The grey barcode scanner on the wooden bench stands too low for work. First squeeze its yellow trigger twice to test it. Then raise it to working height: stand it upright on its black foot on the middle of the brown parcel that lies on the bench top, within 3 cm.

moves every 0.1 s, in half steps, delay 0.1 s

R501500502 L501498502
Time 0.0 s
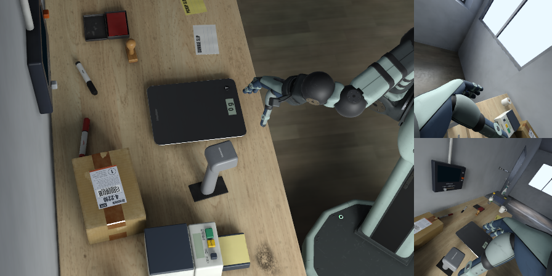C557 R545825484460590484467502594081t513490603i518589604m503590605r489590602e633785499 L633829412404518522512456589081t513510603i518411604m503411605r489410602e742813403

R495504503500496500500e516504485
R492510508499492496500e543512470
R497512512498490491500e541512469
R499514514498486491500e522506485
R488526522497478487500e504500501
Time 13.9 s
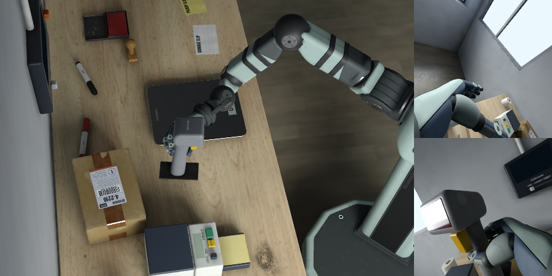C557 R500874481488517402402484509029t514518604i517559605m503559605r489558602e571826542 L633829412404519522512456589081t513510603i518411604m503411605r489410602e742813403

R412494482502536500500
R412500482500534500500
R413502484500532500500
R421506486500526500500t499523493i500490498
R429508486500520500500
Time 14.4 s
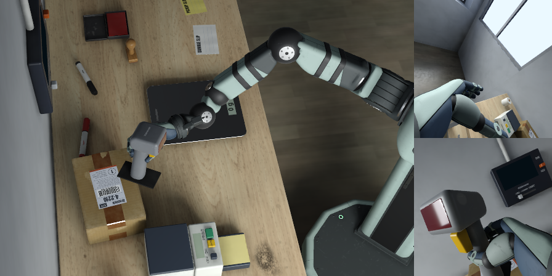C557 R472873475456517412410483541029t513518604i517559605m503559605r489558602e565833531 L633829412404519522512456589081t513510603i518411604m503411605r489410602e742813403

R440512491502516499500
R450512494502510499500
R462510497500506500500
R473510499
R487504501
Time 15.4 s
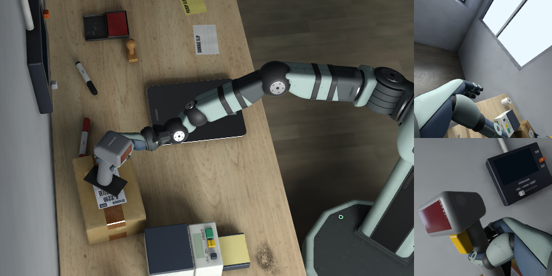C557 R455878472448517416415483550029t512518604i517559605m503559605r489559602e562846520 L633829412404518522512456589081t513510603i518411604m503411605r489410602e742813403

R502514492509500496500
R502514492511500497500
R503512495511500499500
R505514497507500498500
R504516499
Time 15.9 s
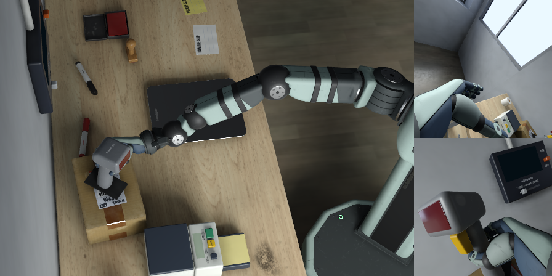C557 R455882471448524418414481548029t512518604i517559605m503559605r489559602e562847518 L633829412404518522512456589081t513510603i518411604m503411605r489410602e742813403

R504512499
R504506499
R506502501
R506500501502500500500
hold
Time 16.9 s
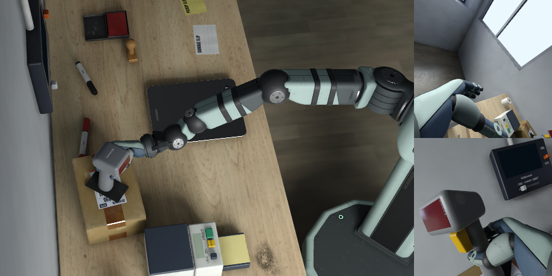C557 R455885470448525418415481548030t513517605i517560605m503560606r489559602e562850516 L633829412404518522512456589081t513510603i518411604m503411605r489410602e742813403

Rt499500500i500501500m500501500r500501500
Rt499500500m500501500r500501500
Rt499498500i500503500m500503500r500503500
R505496503t499493500i500506500m500508500r500508500
R513494516500500500500t500491500i500510500m500510500r500511500
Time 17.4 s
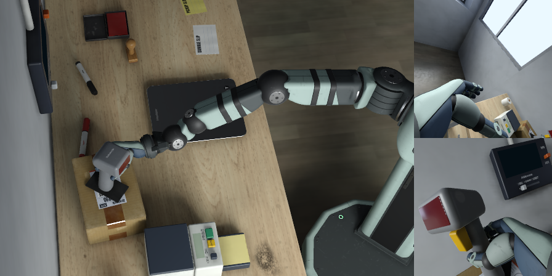C557 R455886470448525418414481548038t513513605i518564605m503564605r489563603e562850517 L633829412404518522512456589081t513510603i518411604m503411605r489410602e742813403

R522494528t500490500i500511500m500511500r500512500
R530490543502500500500t500490500i500512500m501510500r500511500
R538486555t500490500i500511500m501510500r500511500
R543482560t500489500i500511500m500511500r500511499
R541478558t500489499m500511500r501509499
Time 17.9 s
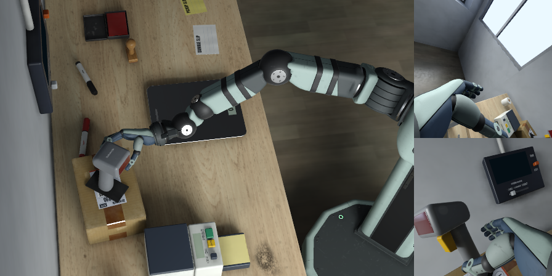C557 R462884481448526419415480548068t513499605i518581605m504579606r489580603e563842526 L633829412404518522512456589081t513510603i518411604m503411605r489410602e742813403

R537474551i500506499m500508500r501507500
R530474543t500496499r500505500
R525476533499500498500
R520478526
R513486514
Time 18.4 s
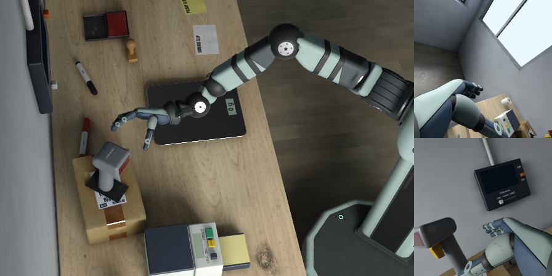C557 R470878493448526419415482548081t512490603i518589604m503589606r489589602e568832539 L633829412404518522512456589081t513510603i518411604m503411605r489410602e742813403

R505494503
R502496500
hold
hold
hold
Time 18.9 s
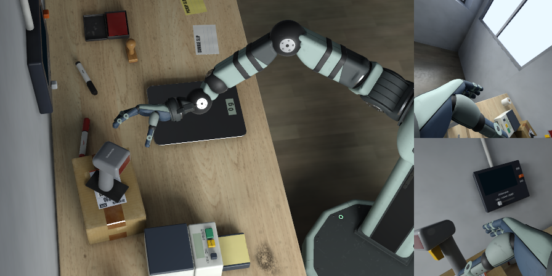C557 R470877495448526419414482548081t512489603i518589604m503589606r489590602e569830541 L633829412404518522512456589081t513510603i518411604m503411605r489410602e742813403

hold
hold
hold
hold
hold
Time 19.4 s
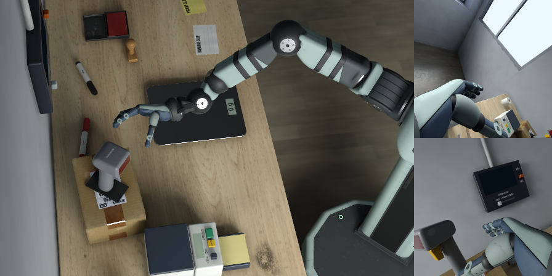C557 R470877495448526418414481548081t512489603i518589604m503589606r489590602e569830541 L633829412404518522512456589081t513510603i518411604m503411605r489410602e742813403

hold
hold
hold
hold
hold
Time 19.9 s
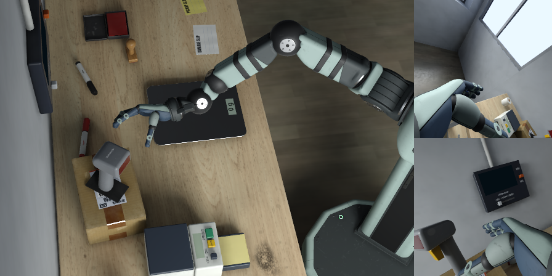C557 R470877495448526418414481548081t512489603i518589604m503589606r489590602e569830541 L633829412404518522512456589081t513510603i518411604m503411605r489410602e742813403

done
